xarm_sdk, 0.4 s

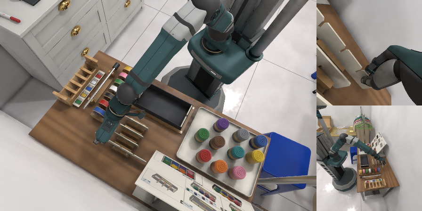R 755 37 858, 23 -23 -95, 92 37 13, 0, tips 15 39 124, 21 53 125, 4 53 125. Base. Camera 751 280 1632, -30 -24 -92, -75 66 7
arm.set_servo_cartesian([754.7, 37.0, 857.6, 172.1, 17.1, 109.4])
arm.set_gripper_position(0)
arm.move_thumb(15.3, 39.5, 123.9)
arm.move_index(20.8, 52.5, 124.7)
arm.move_middle(3.6, 52.7, 125.3)
base.move(0.0, 0.0, 0.0)

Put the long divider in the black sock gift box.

arm.set_servo_cartesian([741.4, 34.9, 926.1, 172.1, 17.0, 109.4])
arm.set_gripper_position(5)
arm.move_thumb(17.2, 54.1, 118.6)
arm.move_index(20.7, 43.6, 121.7)
arm.move_middle(4.7, 46.8, 122.4)
base.move(-0.2, 0.0, 0.0)
